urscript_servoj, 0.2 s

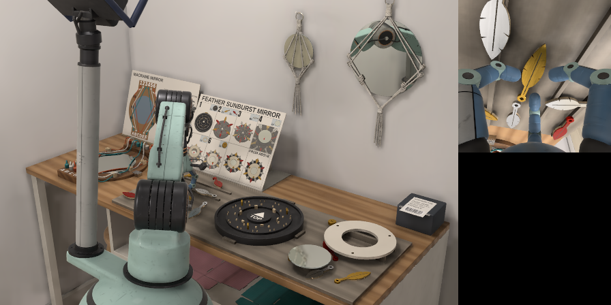R joints -41 59 59 -7 56 -124, 468 435 29, 0 -1 -100, -98 18 0, 42, tips 0 -29 133, 25 15 133, -25 15 133. Torso joints 259. Base. Camera -851 -894 950, 71 59 -38, 64 -77 -2
servoj([-0.7203, 1.0256, 1.0344, -0.1301, 0.9760, -2.1700])
rq_move(179)
set_thumb([0.000, -0.029, 0.133])
set_index([0.025, 0.015, 0.133])
set_middle([-0.025, 0.015, 0.133])
set_torso([0.259])
set_base([0.000, 0.000, 0.0000])

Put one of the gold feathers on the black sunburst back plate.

servoj([-0.7193, 1.0473, 1.0294, -0.1349, 0.9599, -2.1690])
set_base([0.000, 0.000, -0.0001])
